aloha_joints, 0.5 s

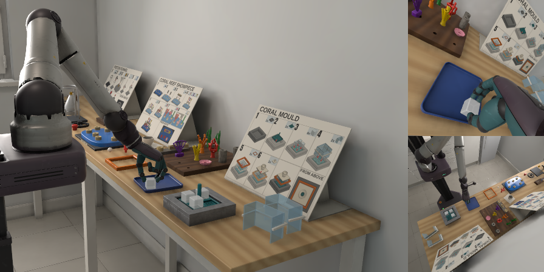R joints -73 60 -40 117 16 -3 56, 447 194 40, -1 0 -100, 95 -31 -1, 27, tips 15 26 124, 24 67 126, 6 69 125, -10 40 63, -21 39 56. Torso joints 793. Base. Camera -187 -1133 573, 52 82 -25, 85 -53 3
[-1.273, 1.040, -0.700, 2.045, 0.282, -0.047, 0.969, 0.28, 0.015, 0.026, 0.124, 0.024, 0.067, 0.126, 0.006, 0.069, 0.125, -0.010, 0.040, 0.063, -0.021, 0.039, 0.056, 0.793, 0.000, 0.000, 0.000]

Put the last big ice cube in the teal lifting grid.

[-1.088, 0.743, -0.727, 2.171, 0.083, -0.086, 0.776, 0.13, 0.016, 0.040, 0.121, 0.023, 0.059, 0.124, 0.006, 0.062, 0.123, -0.010, 0.041, 0.058, -0.021, 0.040, 0.053, 0.793, 0.000, 0.000, 0.000]
